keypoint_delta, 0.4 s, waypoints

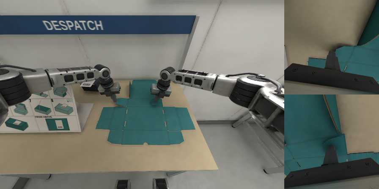R 91 470 402, -18 98 1, 98 18 -1, 0. L -175 460 403, 10 99 0, 99 -10 0, 0. Base. Head -1 46. Camera 1311, 0 71 70, 100 0 0

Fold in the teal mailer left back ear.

R500512500499499499499499499 L541473500537491500539497500 B500500499
